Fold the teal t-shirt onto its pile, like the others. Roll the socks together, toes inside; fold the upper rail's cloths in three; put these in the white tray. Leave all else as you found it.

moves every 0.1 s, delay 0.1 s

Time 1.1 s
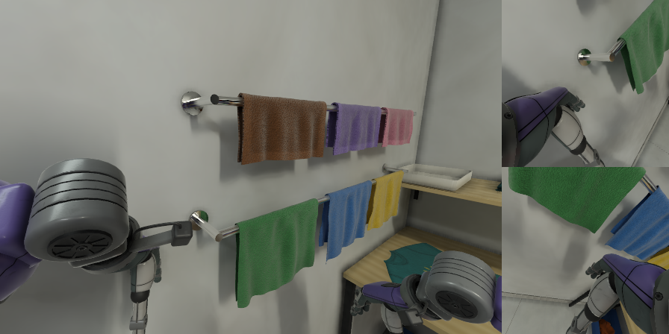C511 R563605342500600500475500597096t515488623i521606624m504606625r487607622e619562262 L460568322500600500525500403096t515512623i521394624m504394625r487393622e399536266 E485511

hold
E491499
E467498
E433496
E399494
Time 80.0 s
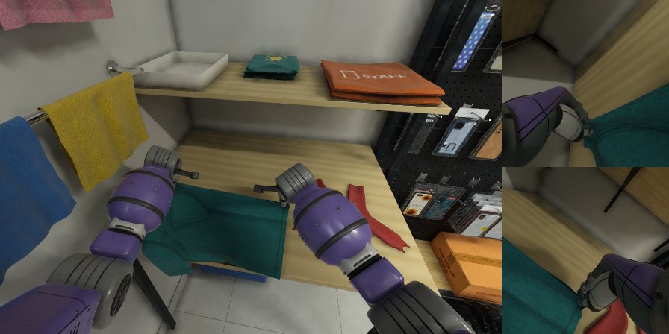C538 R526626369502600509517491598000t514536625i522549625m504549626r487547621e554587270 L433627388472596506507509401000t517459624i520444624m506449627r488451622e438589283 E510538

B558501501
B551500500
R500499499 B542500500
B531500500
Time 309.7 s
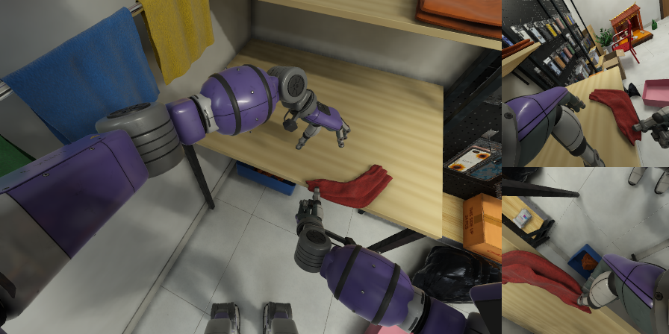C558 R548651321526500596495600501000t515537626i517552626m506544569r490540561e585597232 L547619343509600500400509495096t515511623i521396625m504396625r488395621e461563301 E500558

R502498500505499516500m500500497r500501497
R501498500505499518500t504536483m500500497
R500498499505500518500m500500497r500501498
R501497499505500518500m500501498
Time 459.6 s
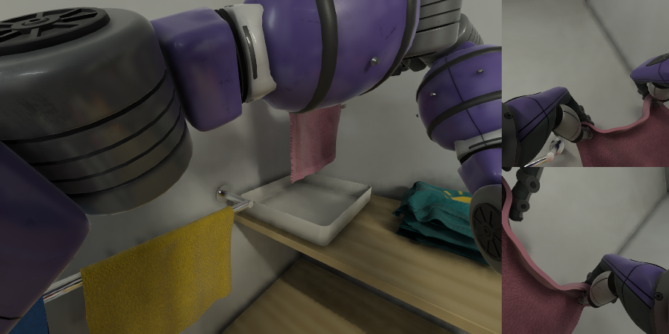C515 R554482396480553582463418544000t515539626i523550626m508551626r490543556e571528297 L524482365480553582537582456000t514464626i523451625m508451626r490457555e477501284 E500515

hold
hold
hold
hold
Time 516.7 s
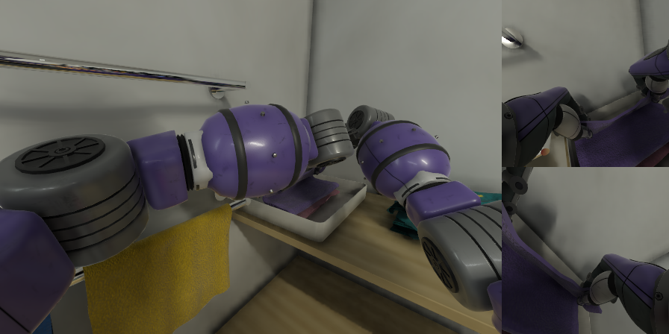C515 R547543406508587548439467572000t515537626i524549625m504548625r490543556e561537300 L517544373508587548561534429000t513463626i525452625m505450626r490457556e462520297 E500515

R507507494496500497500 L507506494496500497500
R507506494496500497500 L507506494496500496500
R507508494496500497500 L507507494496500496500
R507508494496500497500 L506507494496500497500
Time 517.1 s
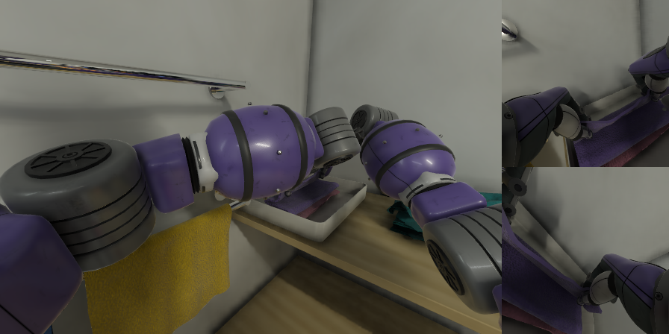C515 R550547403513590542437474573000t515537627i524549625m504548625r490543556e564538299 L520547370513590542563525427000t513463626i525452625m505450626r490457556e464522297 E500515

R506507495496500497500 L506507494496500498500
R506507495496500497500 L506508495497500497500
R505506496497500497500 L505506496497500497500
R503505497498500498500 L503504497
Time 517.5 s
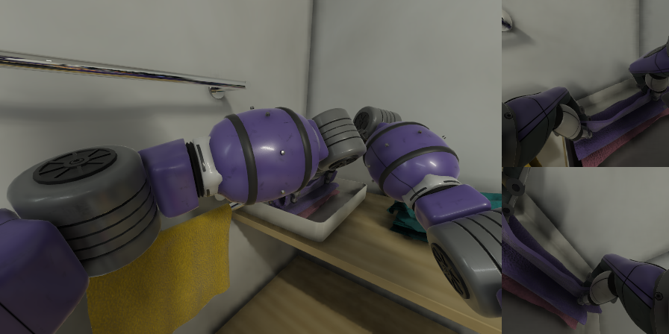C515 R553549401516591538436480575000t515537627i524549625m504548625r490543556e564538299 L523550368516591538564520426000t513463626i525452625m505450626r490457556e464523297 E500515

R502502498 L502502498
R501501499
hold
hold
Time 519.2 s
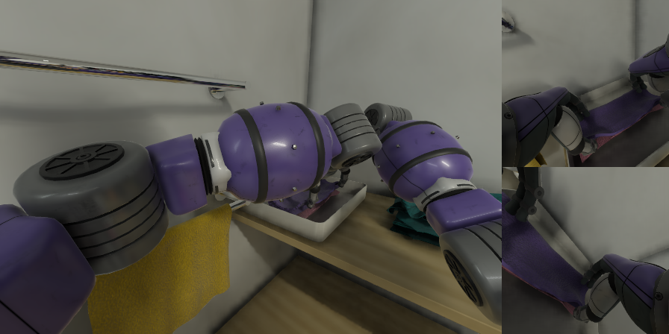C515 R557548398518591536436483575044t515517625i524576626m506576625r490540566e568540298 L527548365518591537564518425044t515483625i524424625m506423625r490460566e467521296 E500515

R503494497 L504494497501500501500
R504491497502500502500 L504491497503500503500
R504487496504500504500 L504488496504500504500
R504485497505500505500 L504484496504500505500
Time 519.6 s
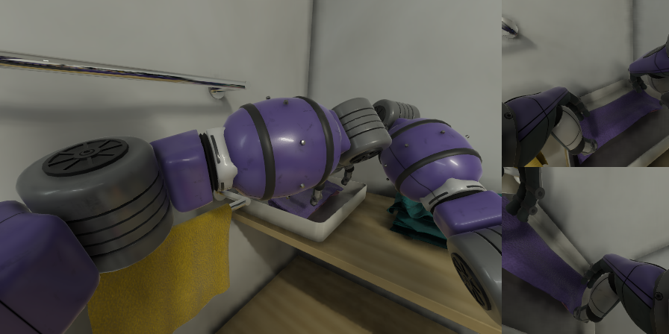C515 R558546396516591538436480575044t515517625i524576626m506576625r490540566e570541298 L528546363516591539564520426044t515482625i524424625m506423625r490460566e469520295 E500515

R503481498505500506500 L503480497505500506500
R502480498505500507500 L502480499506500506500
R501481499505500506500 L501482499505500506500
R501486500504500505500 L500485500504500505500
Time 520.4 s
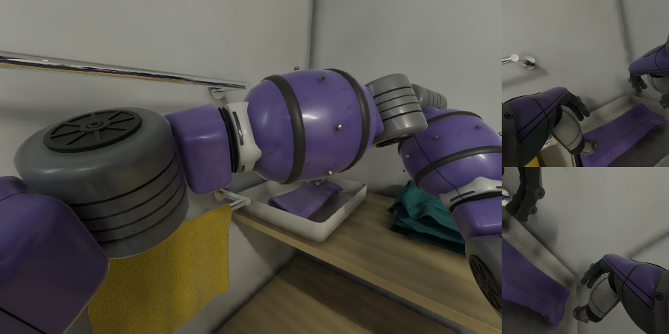C515 R559533396504587549440463571044t515517625i524576626m506576625r490540566e574542297 L529533363504587549560537429044t515482625i524424625m506423625r490460566e474514292 E500515

L500500500
hold
B497502500
B493505501
B488508502
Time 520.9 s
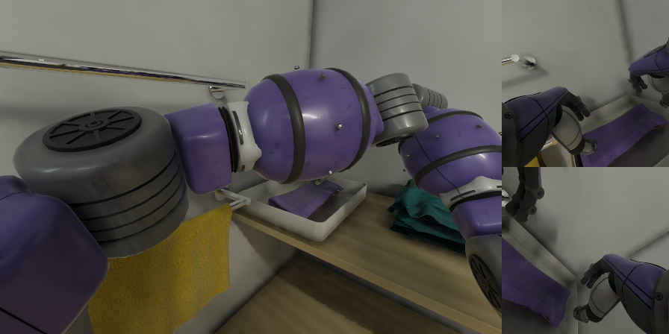C515 R559534396504587549440463571044t515517625i524576626m506576625r490540566e574542296 L529534362504587549560537429044t515482625i524424625m506423625r490460566e474514292 E500515

B482511504
B477515504
B472519505
B468521506
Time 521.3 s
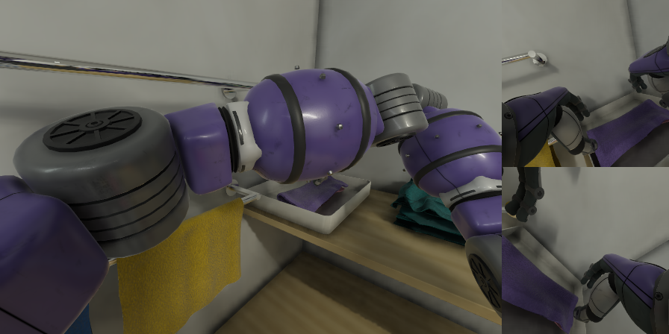C515 R559534396504587549440463571044t515517625i524576626m506576625r490540566e575542298 L529534362504587549560537429044t515482625i524424625m506423625r490460566e475514293 E500515

B464523507
B459527507
B456529507
B452531508
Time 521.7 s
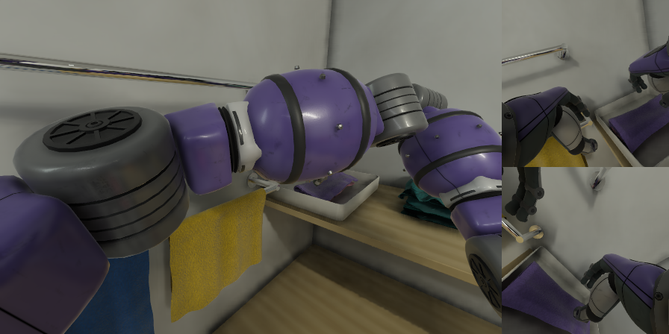C515 R559534396504587549440463571044t515517625i524576626m506576625r490540566e575542299 L529533363504587549560537429044t515482625i524424625m506423625r490460566e475514294 E500515

B448534510
B446535510
B443537510
B442538510
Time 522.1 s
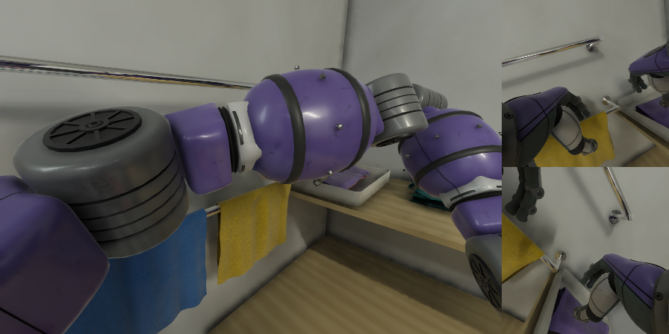C515 R559533396504587549440463571044t515517625i524576626m506576625r490540566e576542299 L529533363504587549560537429044t515482625i524424625m506423625r490460566e476514295 E500515

B440539511
B440539511
B438540511
B438540511
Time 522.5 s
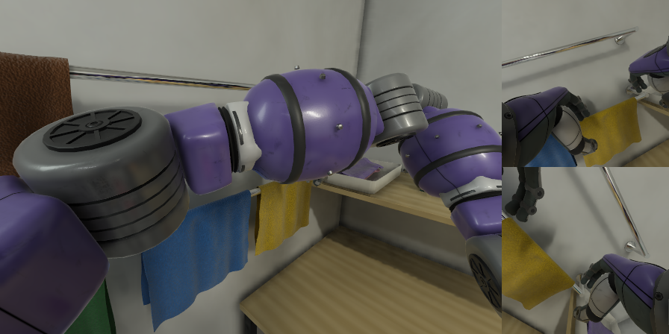C515 R559533396504587549440463571044t515517625i524576626m506576625r490540566e574542297 L529533363504587549560537429044t515482625i524424625m506423625r490460566e474514292 E500515

B437541511
B439540511
B440539510
B442538510
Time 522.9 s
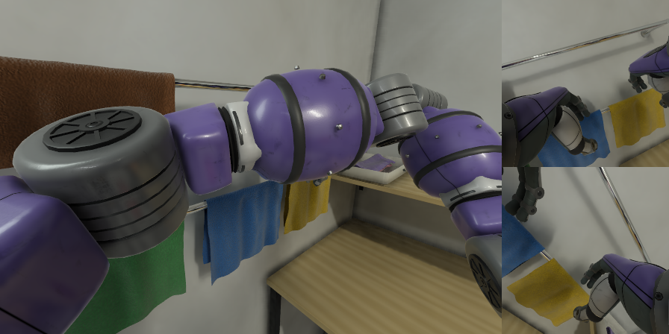C515 R559533396504587549440463571044t515517625i524576626m506576625r490540566e574542297 L529533363504587549560537429044t515482625i524424625m506423625r490460566e474514292 E500515

B444537510
B446535510
B449532509
B452531509
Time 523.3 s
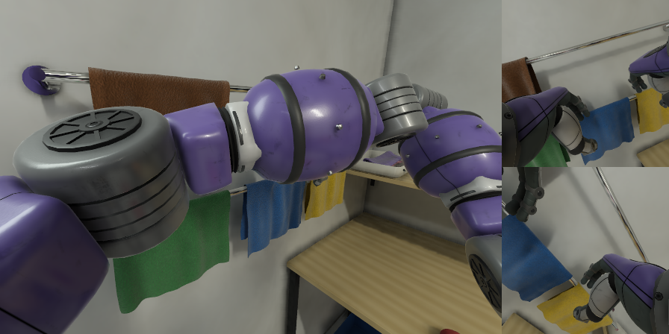C515 R559533396504587549440463571044t515517625i524576626m506576625r490540566e574542297 L529533363504587549560537429044t515482625i524424625m506423625r490460566e474514292 E500515

B457529508
B461526507
B465523506
B469520505
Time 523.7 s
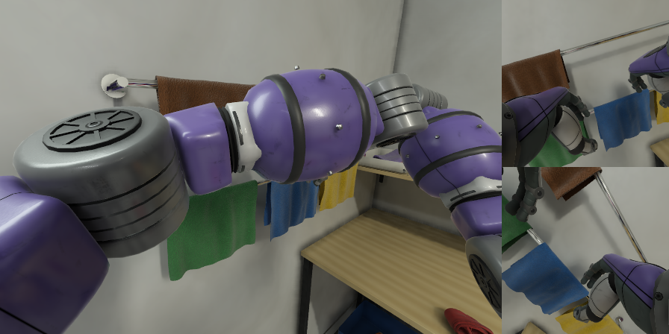C515 R559533396504587549440463571044t515517625i524576626m506576625r490540566e574542297 L529533363504587549560537429044t515482625i524424625m506423625r490460566e474514292 E500515

B474517504
B479514504
B483511503
B488508502
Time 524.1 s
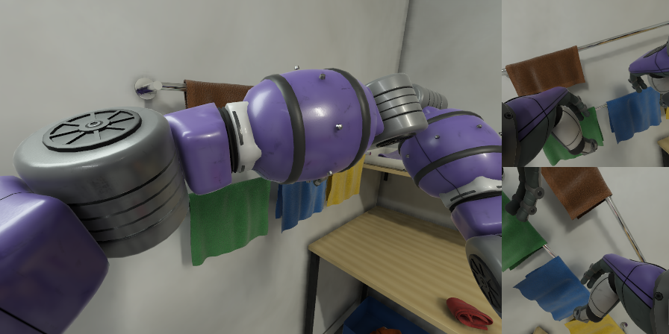C515 R559533396504587549440463571044t515517625i524576626m506576625r490540566e575542298 L529533363504587549560537429044t515482625i524424625m506423625r490460566e475514293 E500515

R501500500 B494504501
hold
hold
hold
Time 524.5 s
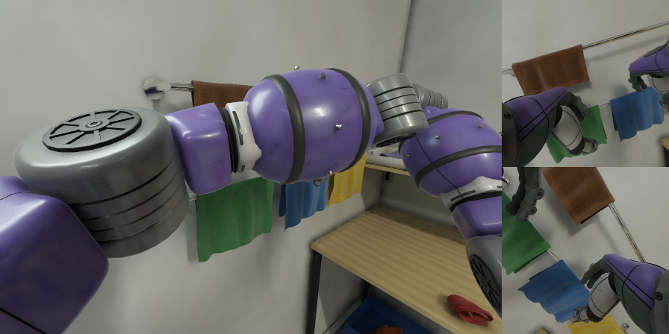C515 R559533395504587549440463571044t515517625i524576626m506576625r490540566e574542297 L529533363504587549560537429044t515482625i524424625m506423625r490460566e474514292 E500515

hold
hold
hold
hold
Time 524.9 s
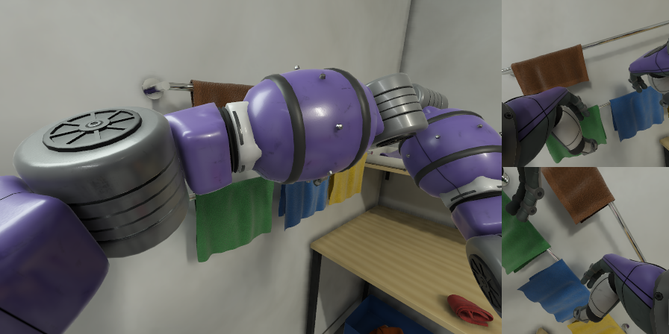C515 R559533395504587549440463571044t515517625i524576626m506576625r490540566e574542297 L529533363504587549560537429044t515482625i524424625m506423625r490460566e474514292 E500515

R495496498502500502500 L494496499502500502500
R489490495505500504500 L487490497505500504500
R482483493509501507500 L479483496509501507500
R478480491511501509500 L475479495511501509500
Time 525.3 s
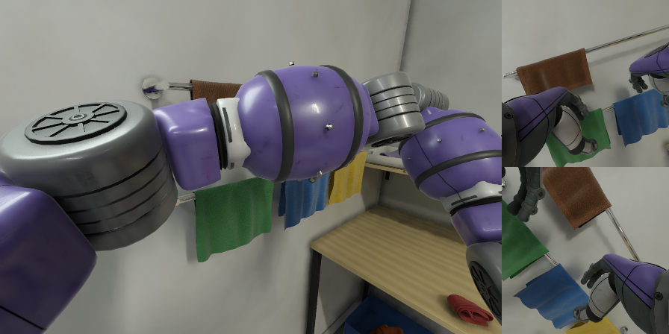C515 R555529394499584555443455569044t515517625i524576626m506576625r490540566e575546296 L524529362499584555557545432044t515482625i524424625m506423625r490460566e469512292 E500515

R476478491512501510500 L472478495512500510500
R475477490512500510500 L471477495512500510500
R475478491512500510500 L472478495512501510500e473484495
R474478490513501510500 L471478494512501510500e472483493
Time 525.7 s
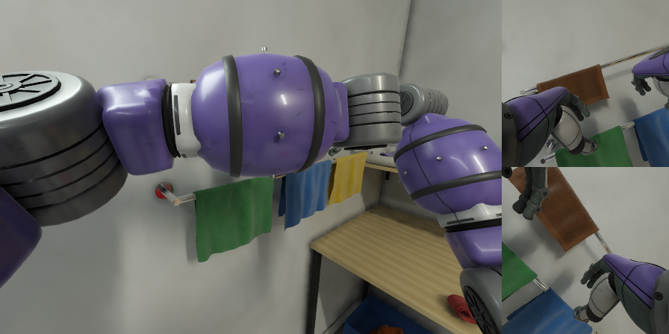C515 R546521391490574567450438561044t515517625i524576626m506576625r490540566e574552296 L514521360490573567550562440044t515482625i524424625m506423625r490460566e460508292 E500515

R475479491512501509500 L472479494511500509500e474485492
R475479491512500510500 L472478495512500510500
R475478491512500510500 L471477496512501510500
R474478491512501510500 L471478496512501510500
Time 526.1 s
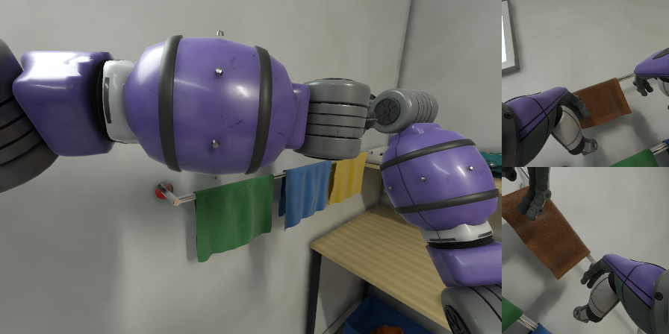C515 R535511387481558579461422549044t515517625i524576626m506576625r490540566e570559296 L502511358481558579539579452044t515482625i524424625m506423625r490460566e449501289 E500515

R474478492512501510500 L471478496512500510500
R475478495513501510500e483508502 L472478498512500510500e476489488
R478478502512501509500e490500502 L475477504512500509500
R479477508512500509500e494493503 L479476510512500509500
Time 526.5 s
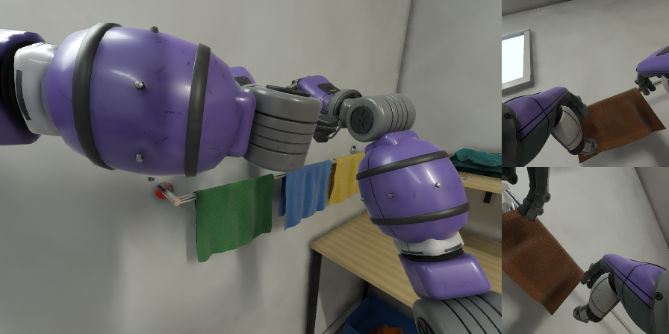C515 R524501385475540588474410534044t515517625i524576626m506576625r490540566e563564297 L489501358475540588526590466044t515482625i524424625m506423625r490460566e438497285 E500515

R481478515512500509500e493488504 L481478516511500509500
R483481520511500508500e487488505 L483482520510500508500
R486488519508500506500 L485488519508500506500
R488496516505500503500 L488496516505501504500
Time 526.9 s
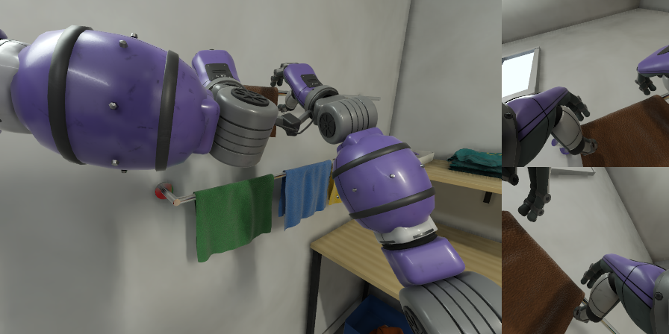C515 R516491392471523593485403519044t515517625i524576626m506576625r490540566e559559298 L481492365471523593515597481044t515482625i524424625m506423625r490460566e432496282 E500515

R492501511 L491500511
R494504508 L494505508
R497506504 L497506505
R499506502 L499506503
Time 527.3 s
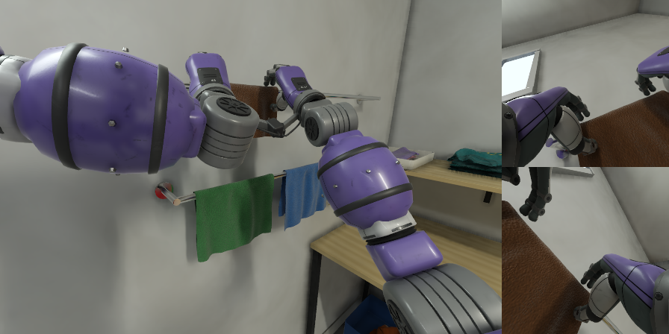C515 R513492396471520594487402516044t515517625i524576626m506576625r490540566e554558299 L478492369471520594513598483044t515482625i524424625m506423625r490460566e429498283 E500515

R501505500 L500505499
R502504498i500499499 L502503497
R503505497 L503503496m500501500
R503505497 L504504497
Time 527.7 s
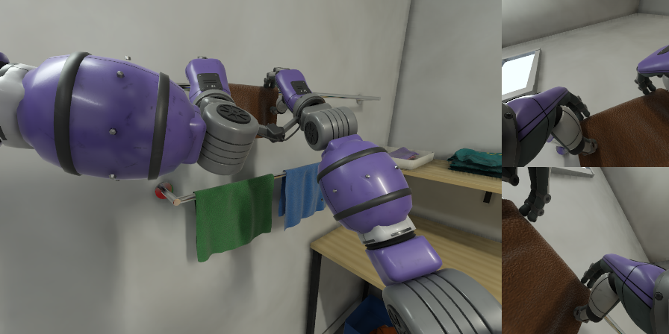C515 R513493396471519594487402516045t515517625i524577625m506576625r490540566e554559299 L478493369471519594513598484044t515482625i524424625m507423625r490460566e429499283 E500515

R502505498i500498500 L503505498
R501505498 L502505498
R501505498 L501505498m500501501e502499500
R501506499 L501506498e502499500
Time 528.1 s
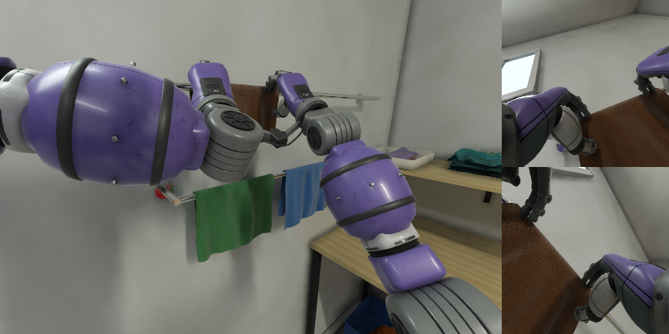C515 R514495394471519594487402516044t515517625i524576625m506576625r490540566e555562298 L479495367471520594513598484044t515482625i524424625m507423625r490460566e430499284 E500515

R502505498 L502505497
R503505496500500501500 L503505496
R504507495502500502500 L503507496502499502500m500500499
R503510496505500504500i500501500 L503510497505499504500
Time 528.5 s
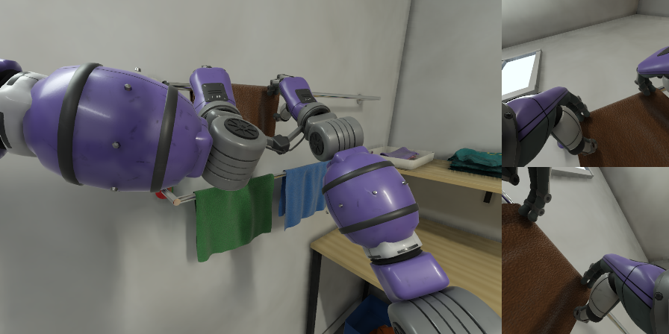C515 R515498393471519594488402516044t515517625i524575625m506576625r490540566e556564298 L480498366471519594512598484044t515482625i524424625m507424626r490460566e430499284 E500515

R503515497508500506500 L503516497508500506500
R503519496510500508500 L504520496510500507500
R504523495511500509500 L504523495511500509500
R504522495512500509500 L504522495512500509500e504518512
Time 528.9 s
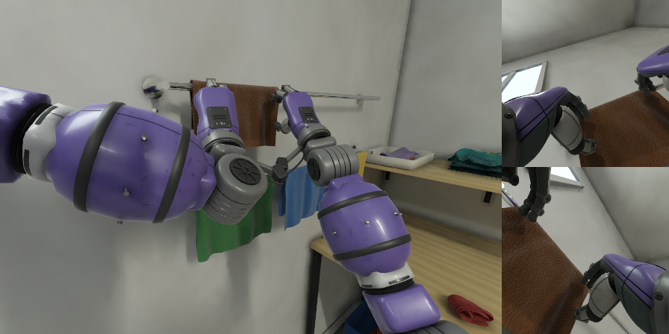C515 R516504391470505595497400504044t515517625i524576625m506576625r490540566e553574294 L482504364469505595503600496044t515482625i524424625m506424625r490460566e432502286 E500515

R504522495512500509500 L504522495512500509500e501523513
R503522495512500509500 L504523495511500509500e501525513
R503522497511500508500 L503521497511500509500e500524511
R502520498512500509500 L502520498512500509500e499524510
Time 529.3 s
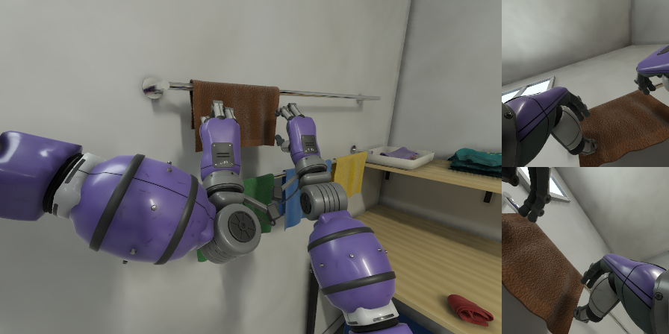C515 R518512389470485594510401487044t515517625i524576625m506576625r490540566e548584289 L483512362470485594490599512044t515482625i524424625m506424625r490460566e433510291 E500515

R500520499511500509500e491505496 L501520499512500508500e499526509
R499519500511500509500e495499499 L500519500511500508500e498525508
R499520502511500509500e496495503 L498519502511500509500e497526507
R498517503512500508500e495490507 L498517503511500509500e497524505
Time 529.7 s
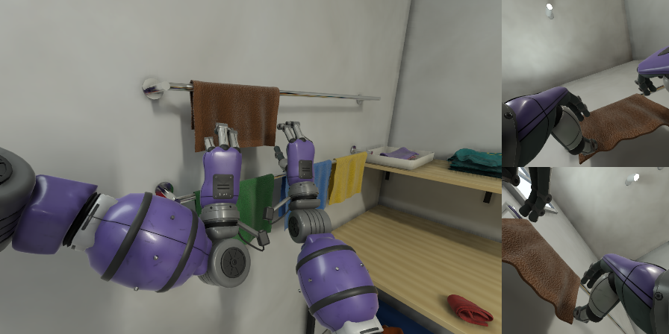C515 R518520389473467590522407472044t515517625i524576625m506576625r490540566e544587287 L484520362473466590478593528044t515482625i524424625m506424625r490460566e433521295 E500515

R498514503510500507500e495488508 L498515503509500507500e498520504
R499509502507500505500e496489506 L498510502507500505500e499514502
Re498493503 Le499507501
R500501500501500501500 L500502500
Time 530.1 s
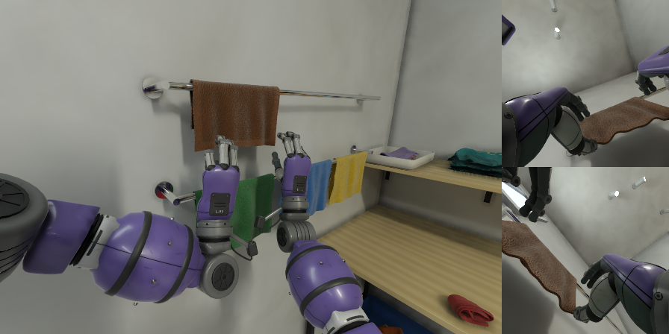C515 R518525389477453585530413460044t515517625i524576625m506576625r490540566e542582290 L483525362477453585469587539044t515482625i524424625m506424625r490460566e432530297 E500515

R500500499
hold
Rt500498500i500503500m500503500 Lt500503500i500497500m500497500
R498499502t500495500i500506500m500506500 L498498502t500506500i500494500m500494500
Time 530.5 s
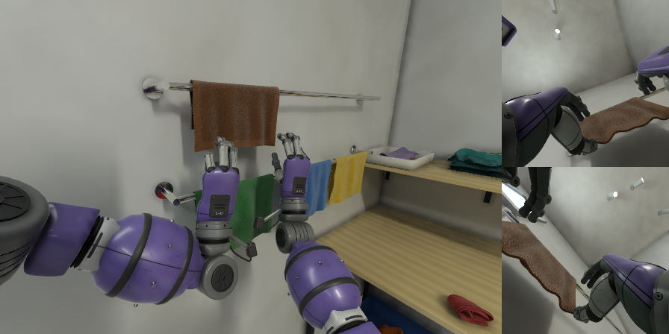C515 R518525389477453585531414460044t515517625i524576625m506576625r490540566e542582290 L483525362477453585470587539044t515482625i524424625m506424625r490460566e432530297 E500515

R496498504 L495496504e494503499
R492497506e498488506 L492493507e488506498
R490497508e498484508 L490492509e486509497
R490496510e496480509 L490493510e487510497
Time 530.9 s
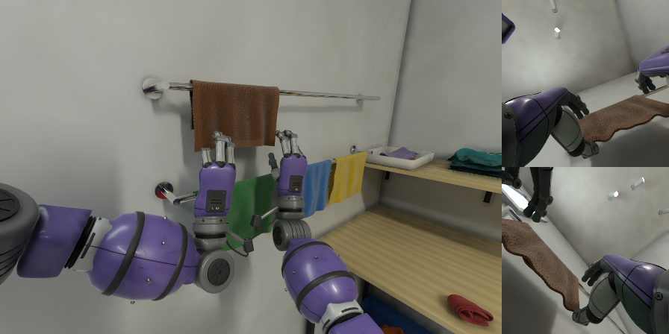C515 R516524391477453585531414460055t514512625i524582625m506582625r490540566e541580291 L481523364477453585470587539055t515488625i524418625m507418625r490460566e429531297 E500515

R490498511e493477509 L491496510e490510498
R490497512e490472510 L490496511e492509498
R492495511e488470509 L491495511e494506498
R495494507e492479506 L494494507e495504498
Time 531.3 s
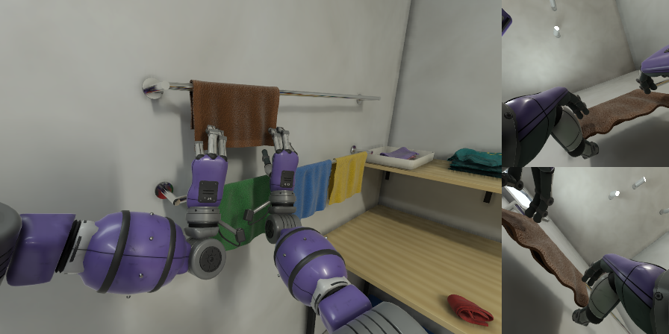C515 R512522396477452585531414460055t514512625i524582625m506582625r490540566e538570296 L477520369477453585470587539055t515488625i524418625m507418625r490460566e425535296 E500515

R498491503e498489502 L498491503e496502498
R500489501e502496501 L500490500e496501498
R500490500e504499501 L501490500e496500498
R500492501 L500492500
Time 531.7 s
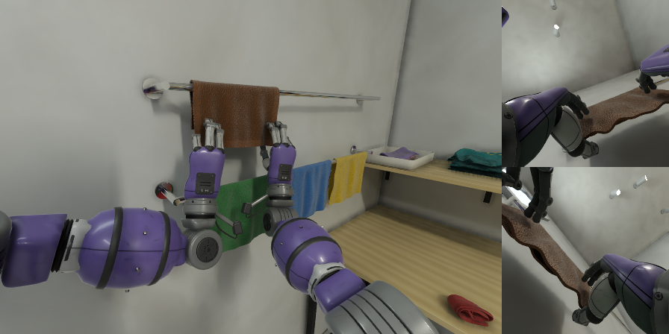C515 R511519397477453585531414460055t514512625i524582625m506582625r490540566e536564297 L476517370477453585470587539055t515488625i524418625m507418625r490460566e423536295 E500515

R500494500 L500494500
R500496500
L500499500
hold
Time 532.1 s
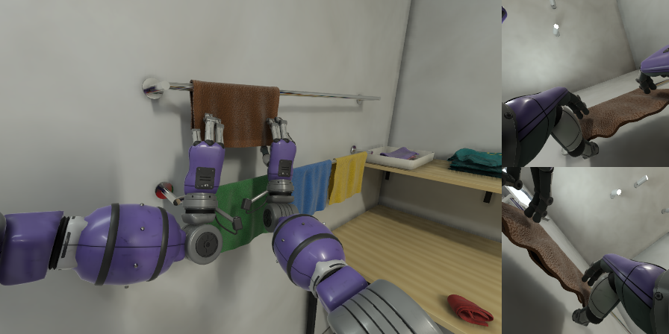C515 R511517397477453585531414460055t514512625i524582625m506582625r490540566e537563298 L476515370477453585470587539055t515488625i524418625m507418625r490460566e422536295 E500515

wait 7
Rt501502500i500499500m500499500 Lt500498500i500501500
Rt501506500i500495500m500495500 Lt500493500i500505500m500505500
Lt500494500
Rt500505500i500495500m500495500 Lt500495500i500505500m500505500
Rt500504500i500495500m500495500 Lt500496500i500505500m500505500
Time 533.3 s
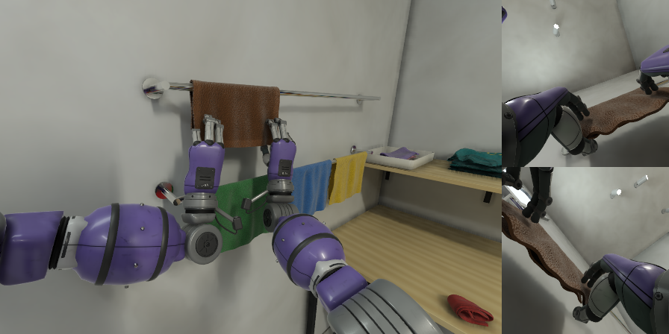C515 R511517397477453585531414460045t515517625i524578625m506578625r490540566e537563298 L476515370477453585470587539045t515483625i524422625m507422625r490460566e422536295 E500515

Rt500504500i500495500m500495500 Lt500496500i500505500m500505500
Rt500504500i500495500m500495500 Lt500496500i500504500m500505500
Rt500504500i500495500m500495500 Lt500496500i500504500m500505500
Rt500504500i500496500m500495500 Lt500496500i500504500m500505500
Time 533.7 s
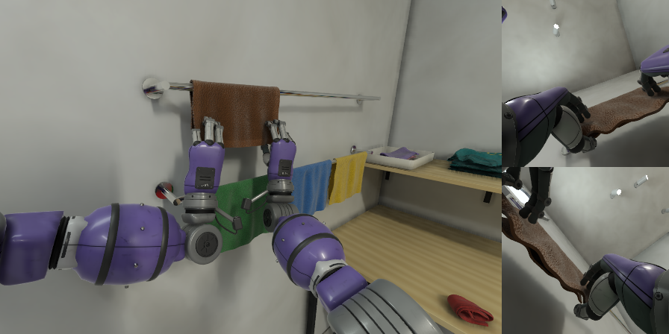C515 R511517397477453585531414460033t515522625i524571625m506571625r490540566e537563298 L476515370477453585470587539034t515478625i524428625m506429625r490460566e422536295 E500515

Rt500505500i500496500m500495500 Lt500495500i500504500m500505500
Rt500505500i500496500m500495500 Lt500495500i500504500m500505500
Rt500505500i500496500m500495500 Lt500495500i500504500m500505500
Rt500505500i500495500m500495500 Lt500495500i500504500m500505500
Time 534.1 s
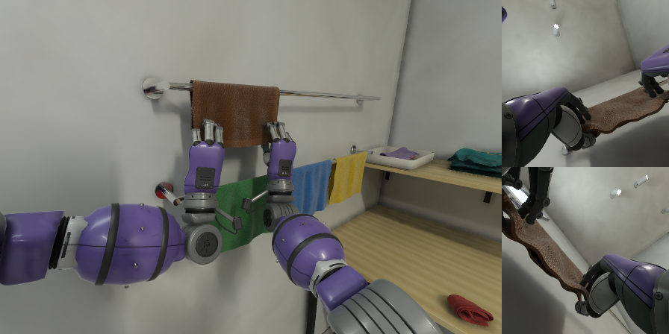C515 R511517397477453585531414460024t516527625i524566625m506565625r490540566e537563298 L476515370477453585470587539024t515473625i524433625m506435625r490460566e422536295 E500515

Rt499505500i500495500m500495500 Lt500495500i500504500m500505500
Rt499505500i500495500m500495500 Lt500495500i500504500m500505500
Rt500505500i500495500m500495500 Lt500495500i500504500m500505500
Rt500505500i500495500m500495500 Lt500495500i500505500m500505500
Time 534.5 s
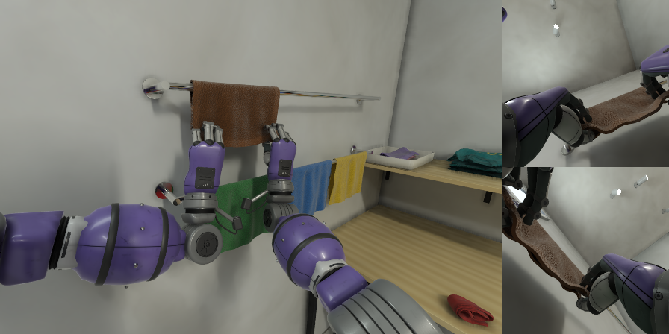C515 R511517397477453585531414460012t515533625i524560625m506559625r490540566e537563298 L476515370477453585470587539012t515467625i524438625m506441625r490460566e422536295 E500515

Rt500506500i500495500m500495500 Lt499495500i500505500m500505500
Rt500506500i500495500m500495500 Lt499495500i500505500m500505500
Rt500506500i500495500m500494500 Lt500494500i499505500m500505500
Rt500507500i500494500m500494500 Lt500493500i499505500m500506500
